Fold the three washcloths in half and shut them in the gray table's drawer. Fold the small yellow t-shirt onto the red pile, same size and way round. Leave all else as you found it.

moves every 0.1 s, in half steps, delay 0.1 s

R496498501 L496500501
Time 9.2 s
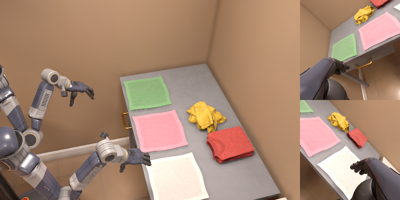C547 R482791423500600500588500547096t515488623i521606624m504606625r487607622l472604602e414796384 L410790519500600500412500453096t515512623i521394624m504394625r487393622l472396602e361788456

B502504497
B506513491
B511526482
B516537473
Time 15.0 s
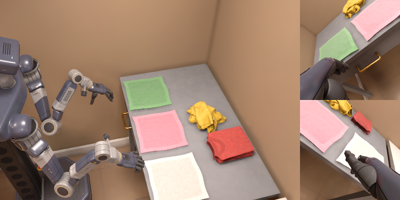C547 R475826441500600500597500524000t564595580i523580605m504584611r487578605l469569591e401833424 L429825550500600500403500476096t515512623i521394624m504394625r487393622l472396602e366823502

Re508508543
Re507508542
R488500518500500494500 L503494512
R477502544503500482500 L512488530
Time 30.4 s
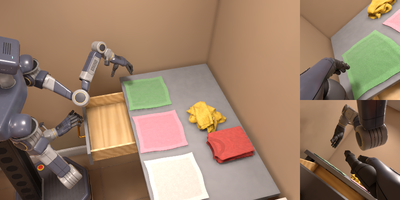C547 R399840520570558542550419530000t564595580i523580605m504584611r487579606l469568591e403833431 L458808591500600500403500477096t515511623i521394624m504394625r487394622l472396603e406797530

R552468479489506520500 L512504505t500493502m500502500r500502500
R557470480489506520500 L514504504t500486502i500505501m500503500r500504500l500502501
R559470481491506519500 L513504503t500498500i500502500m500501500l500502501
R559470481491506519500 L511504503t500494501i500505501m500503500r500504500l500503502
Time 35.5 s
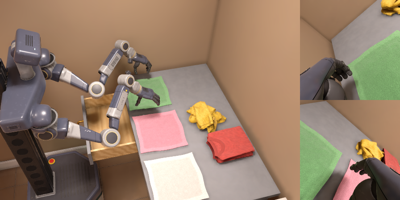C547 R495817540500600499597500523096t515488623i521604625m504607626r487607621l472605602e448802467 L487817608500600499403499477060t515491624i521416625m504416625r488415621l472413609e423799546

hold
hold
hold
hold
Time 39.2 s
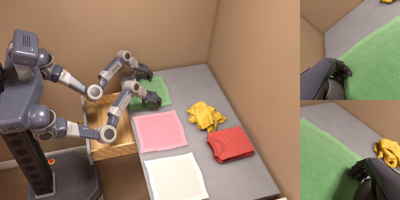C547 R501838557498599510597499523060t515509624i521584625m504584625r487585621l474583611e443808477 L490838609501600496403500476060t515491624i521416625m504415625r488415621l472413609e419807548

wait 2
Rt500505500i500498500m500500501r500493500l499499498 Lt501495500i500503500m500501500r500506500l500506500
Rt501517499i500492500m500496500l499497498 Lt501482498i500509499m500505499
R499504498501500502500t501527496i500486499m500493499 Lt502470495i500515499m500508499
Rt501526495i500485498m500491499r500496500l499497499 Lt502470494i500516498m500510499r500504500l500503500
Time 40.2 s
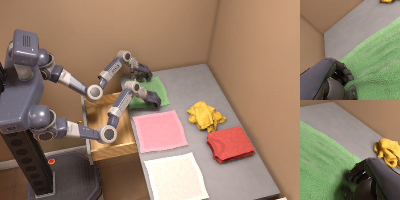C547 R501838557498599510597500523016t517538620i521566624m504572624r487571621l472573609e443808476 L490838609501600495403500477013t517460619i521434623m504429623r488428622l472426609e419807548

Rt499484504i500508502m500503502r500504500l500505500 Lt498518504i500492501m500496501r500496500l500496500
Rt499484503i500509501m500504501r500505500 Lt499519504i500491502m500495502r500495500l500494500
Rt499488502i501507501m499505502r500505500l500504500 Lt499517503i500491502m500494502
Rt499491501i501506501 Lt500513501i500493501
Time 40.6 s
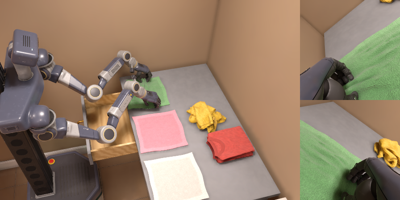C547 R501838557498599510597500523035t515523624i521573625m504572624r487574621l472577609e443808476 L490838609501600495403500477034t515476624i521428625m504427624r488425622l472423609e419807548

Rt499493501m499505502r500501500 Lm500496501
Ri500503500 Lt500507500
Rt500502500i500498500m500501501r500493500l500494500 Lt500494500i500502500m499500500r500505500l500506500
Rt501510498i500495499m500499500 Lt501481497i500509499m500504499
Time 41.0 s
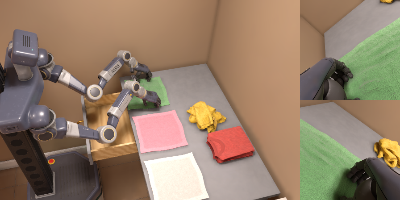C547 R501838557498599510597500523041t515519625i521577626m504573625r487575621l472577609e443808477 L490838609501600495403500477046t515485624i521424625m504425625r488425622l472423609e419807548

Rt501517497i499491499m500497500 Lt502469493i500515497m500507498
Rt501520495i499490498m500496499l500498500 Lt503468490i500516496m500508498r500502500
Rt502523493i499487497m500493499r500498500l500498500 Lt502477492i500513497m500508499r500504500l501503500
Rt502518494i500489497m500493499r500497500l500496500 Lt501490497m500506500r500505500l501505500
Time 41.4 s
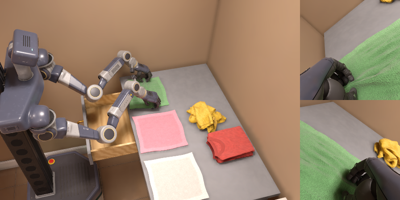C547 R501838557498599510597500523018t516536621i521568624m504570624r487569621l472572609e443808477 L490839609501600495403500477007t517457618i521436623m504432623r488430622l472428609e419807548

Rt502515495i500490498m500493499r500496500l500496500 Lt501491497i499510498m500506500r500506500l500506500
Rt501508497m500495499r500496500l500496500 Lm500505500r500505500l500505500
Rt501511496i500490498m500495500r500496500l500496500 Lt501488495i499512497m500506499r500504500l500505500
Rt501511495i500489497m500495500r500496501l501496500 Lt501487495i500512497m500506499r500503500
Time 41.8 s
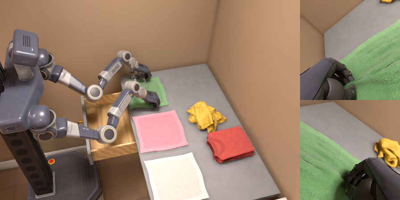C547 R501838557498599510597500523002t517546619i521563624m504563623r487565621l472567609e443808476 L490838609501600495403500477004t517456619i520437624m504436624r488437622l472434609e419807548

Rt501513494i500488496m500494499r500496501l501496500 Lt501486494i500513496m500506498r500503500l500503500
Rt501514494i499487496m500494499l500497500 L498502501t502485494i500514496m500507499r500503500l500502500
Ri499486496r500497500l500497500 Lm501507498l500502500
Rt501515493 Lt501484493i499515495m501507498r500502500l500502500
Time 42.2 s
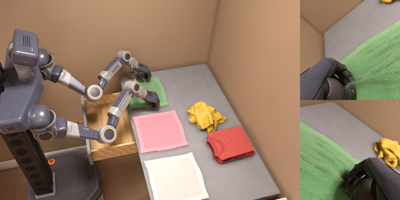C547 R501838557498599510597500523001t517546620i521563624m504560624r487560622l472562609e443808477 L490838609501600495403500477003t517456620i521438625m504438624r488440622l472438609e419807548

Ri500485495m501494498r500498500l500498500 Lt501483492i499516495m501508497r500503500l500503500
Rt501516492i500484495r500498500l500498500
hold
Rm500494498 Li500516494m500508497
Rt501517492r500499500l500499500 Lt502482491
Rm500494498 Lm500509497
Rt501518491i499484494r500499500l500499500 Li499516494r500501500
R498502501m500493497 L498502499l500501500
R498494501 L498494501
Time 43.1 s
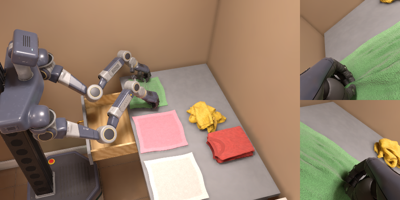C547 R501838557498599510597500523000t518546620i522562625m504559624r487557622l472559609e443808477 L490838609501600495403500477002t517456621i521438625m504439625r488443622l472441609e419807548

R498486501 L498486501i499517494r500501500
R500480500i498483494r500499500 L500480500t502481491
R499474498e509484502 L500474500
R498466499i499483494e511480501 L496468499m500509497r500501499l500501500
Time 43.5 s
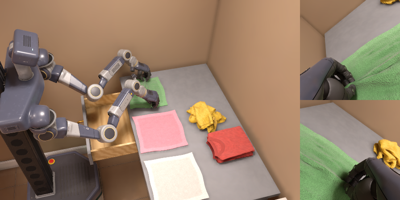C547 R501835557497599510597500523000t517546620i520562625m504559624r487556622l472558609e444806477 L490835609501600495403500477002t517456621i520439625m504439625r488443622l472442609e420805549

R498458499l500499500 L494460500t502480491r500502499
R496456499 L495454497i500518493
R496454499t501519491m500493498 L496454499m501509496
R495456497 L494454500t502479490m501510496l500501500
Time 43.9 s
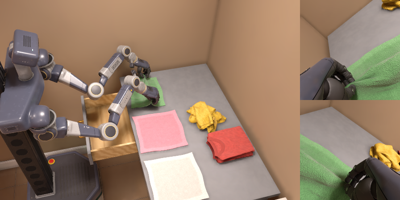C547 R501827557497599510597500523000t518546620i521562625m504559624r487556622l472557609e446801478 L490827609501600495403500477002t517456621i520439625m503439626r488445621l472443609e422802549

R498456499 L493456498e511474501
R496456499i499482494r500499500l500499500 L493454498e511472501
R495454497t501520490i499481493m501492496 L495456497e509474504
R496456499 L495456497r500502500
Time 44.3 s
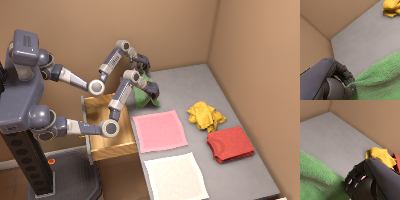C547 R501817557497599510597500523000t518546621i521562626m504559625r487555622l472557609e448797479 L489817609501600495403500477002t517456621i521438626m504439626r488445621l472444609e424796549

R498456499r500499500 L493456498i499519493
R498456499m500492497 L494456500
R495458497 L496458499
R496474499 L495474497
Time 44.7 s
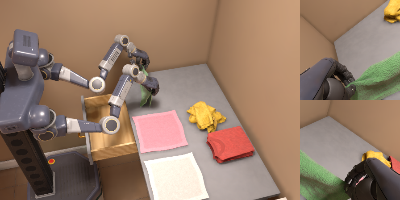C547 R500808557497599510597500523000t518546621i522562626m504558625r487554622l472556609e449792481 L488808608501600495403500476002t517456621i521439626m504439626r487446622l472444609e426791550

R498490499l500499500
L498498499
hold
Ll500501500
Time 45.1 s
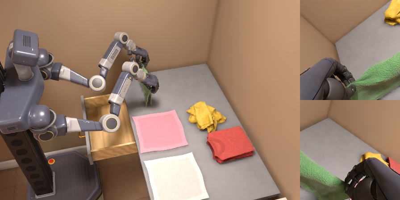C547 R500805557497599510597500523000t518546621i522562626m504558625r487554622l472556609e449791481 L488805608501600495403500476002t517456622i521439626m504439626r487446622l472444609e426791550

hold
R497498497
hold
hold
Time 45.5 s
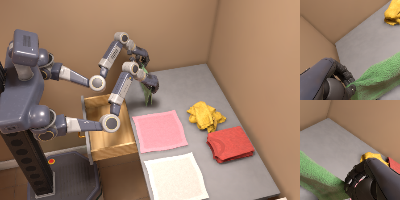C547 R500805557497599510597500523000t518546621i522562626m504558625r487554622l472555609e449791481 L488805608501600495403500477002t517456622i521439626m504439626r487446622l472445609e426791550

hold
hold
hold
hold
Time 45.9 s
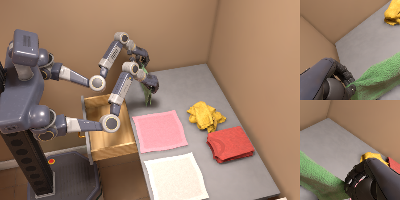C547 R500805557497599510597500523000t518546621i522562626m504558625r487554622l472555609e449791481 L488806608501600495403500477002t517456622i521439626m504439626r487446622l472445609e426791550

hold
hold
hold
hold
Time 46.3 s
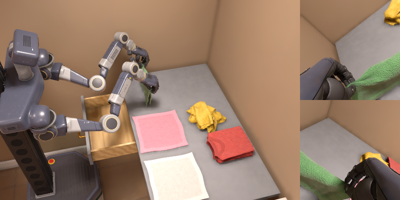C547 R500805557497599510597500523000t518546621i522562626m504558625r487554622l472555609e449791481 L488806608501600495403500477002t517456622i521439626m504439626r487446622l472445609e426791550

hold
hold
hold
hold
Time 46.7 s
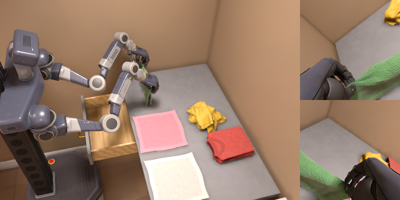C547 R500805557497599510597500523000t518546621i522562626m504558625r487554622l472555609e449791481 L488806608501600495403500477002t517456622i521439626m504439626r487446622l472445609e426791550

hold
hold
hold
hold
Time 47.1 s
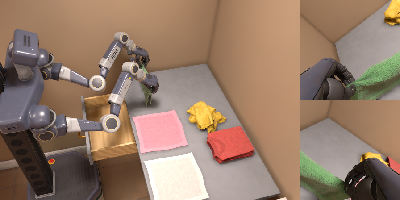C547 R500805557497599510597500523000t518546621i522562626m504558625r487554622l472555609e449791481 L488806608501600495403500477002t517456622i521439626m504439626r487446622l472445609e426791550

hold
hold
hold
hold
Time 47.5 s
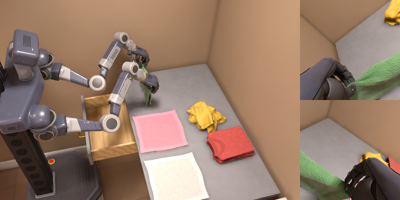C547 R500805557497599510597500523000t518546621i522562626m504558625r487554622l472555609e449791481 L488806608501600495403500477002t517456622i521439626m504439626r487446622l472445609e426791550

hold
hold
R472496483501500496500 L475496484500500494500
R449492466502502491500e502528462 L450492468501500489500
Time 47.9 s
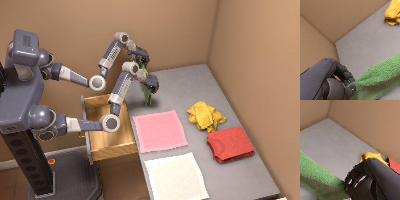C547 R500805557498599510597500523000t518546621i522562626m504558625r487554622l472555609e449792479 L487805608501600495403500477002t517456622i521439626m504439626r487446622l472445609e425792549

R439492461503502489500e500532456 L439490461503500489500
R441490460503500489500e497530461 L441490460504500491500
R442492462501500489500r500499500e495528468 L442492464504498491500
R442494464502502491500e496522470 L442494464502498491500m501511495
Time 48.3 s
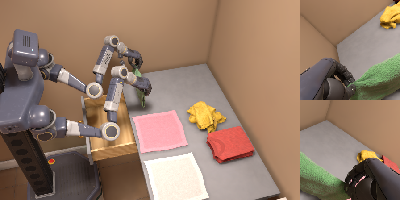C547 R487803548507599513597491523000t518546621i522562626m504558625r487554622l472555609e448799470 L475804600510599497403509476002t517456621i521438626m504439626r487446622l472445609e421798538

R442494464502502491500e494522472 L442494464502500491500e476518459
R444494462501500489500 L444492464501500489500
R446498461501500489500 L446496461501500489500
R451504460502502491500 L449504460504500491500
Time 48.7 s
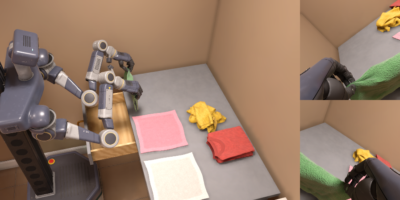C547 R475802541515598514596482522000t518546621i522562626m504558625r487553622l472555609e447805464 L463802592518598499405518476002t517455621i521438626m504439626r487446622l472445609e414803529

R459512457502502491500i498480493 L459514457502500491500
R464522454502500491500 L466522453502500491500
R471530450502500491500 L471532450502498491500e429546455
R475536449502502491500t502521489m501492496e469540442 L475536449502498491500e420550458
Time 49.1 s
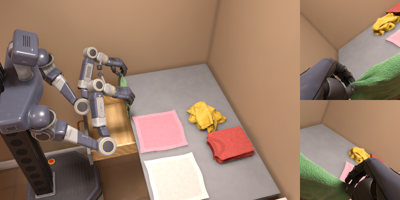C547 R467806531522596516595475520000t517546621i520562626m504558625r487553622l472555609e442813455 L455806582525597501406525476002t517455621i521438626m504439626r487446622l472445609e402813520

R479540454502502491500 L478540452502500493500t502479490e412554468
R481542462500500494500 L481542462502500493500e408554482
R486548473 L484546473e415548495
R489552484 L489552484499500498500i499520492e426542504
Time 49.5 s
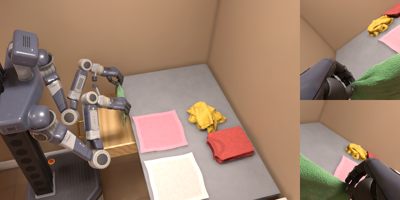C547 R463815521527595517593469519000t517546621i520562626m504558625r487553622l472555609e433822444 L451815573531595503408530476002t517455621i521438626m504439626r487446622l472445609e382824516

R492556494 L494556493e435538512
R496556499 L496558499e438534515
R496558499 L496558501e438530517
R496558499 L496558501e440526517
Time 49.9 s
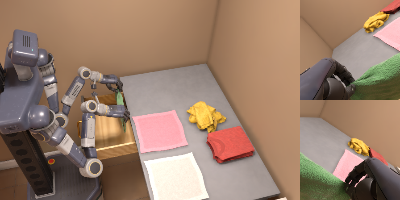C547 R462828520527595517593470520000t517546621i520562626m504558625r487553622l472555609e423829438 L450828571531595502408531476002t516455621i519438626m504439626r487446622l472445609e368832519

R496558499 L494558500e443520512
R498554499 L494554500e452512507
R498534501 L496534501
R498510501
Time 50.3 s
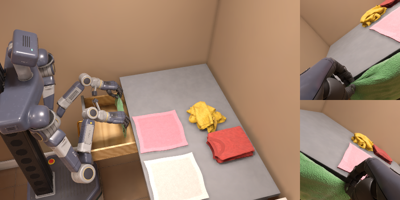C547 R462840520527595517593470520000t517546621i520562626m504558625r487553622l472555609e416833434 L449840571531595502408531476002t516455621i519438626m504439626r487446622l472445609e358835521

hold
hold
hold
hold
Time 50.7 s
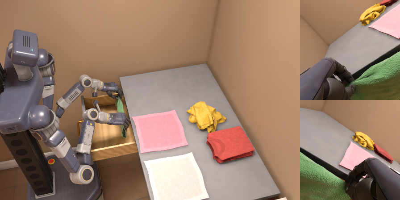C547 R462840520527595517593470520000t517546621i520562626m504558625r487553622l472555609e416833434 L450841571531595502408531476002t516455621i519438626m504439626r487446622l472445609e358835521

hold
hold
hold
hold
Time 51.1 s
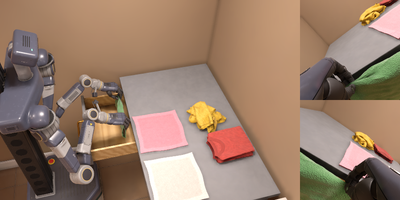C547 R462840520527595517593470520000t517546621i520562626m504558625r487553622l472555609e416833434 L450840571531595502408530476002t516455621i519438626m504439626r487446622l472445609e358835521

hold
hold
hold
hold
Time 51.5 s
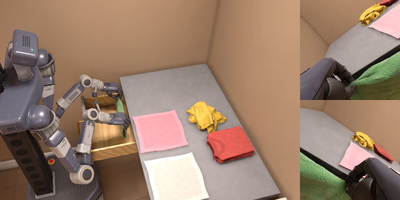C547 R462840520527595517593470520000t517546621i520562626m504558625r487553622l472555609e416833434 L450840571531595502408530476002t516455621i519438626m504439626r487446622l472445609e358835521

hold
hold
hold
hold
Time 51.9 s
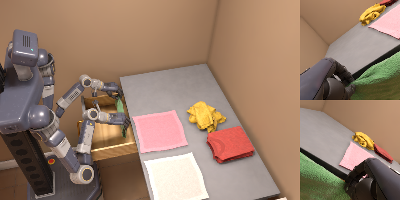C547 R462840520527595517593470520000t517546621i520562626m504558625r487553622l472555609e416833434 L450840571531595502408530476002t516455621i519438626m504439626r487446622l472445609e358835521

hold
hold
hold
R487514497501500502500 L489514497501500502500
R478530494499500504500 L478530496499500504500e480486479
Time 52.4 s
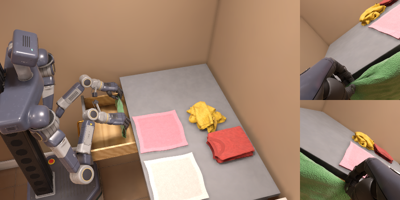C547 R461842520526595517594470520000t517546621i520562626m504558625r487553622l472555609e415833434 L449842571530595502408530476002t516455621i519438626m504439626r487446622l472445609e357835521

R473534493497500505500 L474536495498500507500e485474463
R474534495498500507500 L471534494498500507500e493468458
R474534495498500509500 L473532493498500507500e497468459
R473530493498500509500 L474530495498500509500e504468463
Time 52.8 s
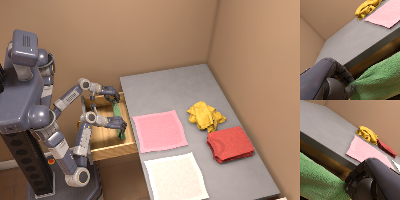C547 R455850518522596516595476520000t517546621i520562626m504558625r487553622l472555609e410835432 L443850569525597501406525476002t516455621i519438626m504439626r487446622l472445609e354829512

R473528493498498509500 L472528495499500511500e509466466
R471526494497498511500 L472528495499500511500e512466468
R471526494497498511500 L472528495499500511500e512466470
R474526495496500509500 L474526495496500509500e515466473
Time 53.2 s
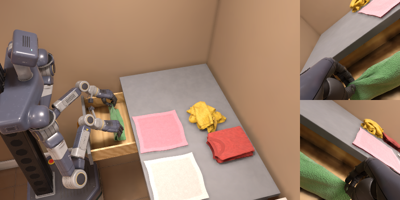C547 R449856517514598514596483521000t517546621i520562626m504558625r487553622l472555609e407835429 L437856568518598499404517476002t516455622i519438626m504439626r487446622l472445609e356821505

R474526495496500509500 L474526495496500509500t502479489e518466474
R474526495497498511500 L472526495499502511500e520468476
R473522493497498511500 L473522493499502511500r500501500e519470480
R475520492498500509500 L476520494496500509500e513480486
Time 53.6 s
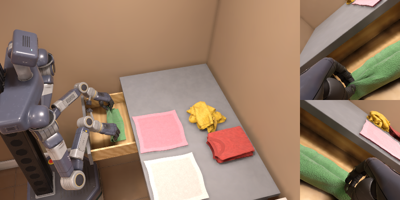C547 R443861515506599512597491522000t517546621i520562626m504558625r487553622l472555609e406835427 L431862567510599498403509477002t516455622i519438626m504439626r487446622l472445609e360814500

R476518494498500509500 L474518495496500509500e506488492
R476518494496498509500 L474518495497500511500e512482490
R474516495497498511500 L476516496499500511500e520474488
R476516494497500511500 L476518496498500509500e516480491
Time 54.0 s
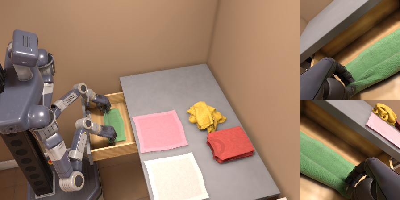C547 R438866514499599511597499523000t517546621i520562626m504558625r487553622l472555609e405834426 L426866565502600496403501476002t516456622i519438626m504439626r487446622l472445609e363810497

R476516494496500509500 L476518494496500509500
R476516496498498509500 L476514494497500511500
R474514497498498509500 L474512495498500509500
R474510495498500507500 L474512495498500507500i501520493
